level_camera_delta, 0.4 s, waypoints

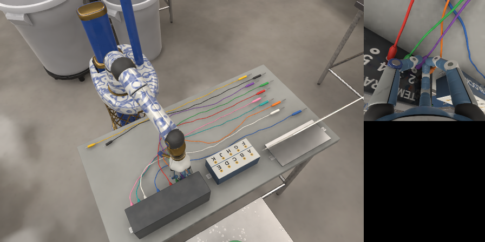R -34 1077 441, 9 98 -17, 83 2 56, 5, tips 0 -13 146, 7 7 144, -4 7 144. Base. Camera 2007, -3 83 56, 100 4 0

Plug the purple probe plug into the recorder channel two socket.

R500498498499500499511t500525485i478484480m522483480 B500500500
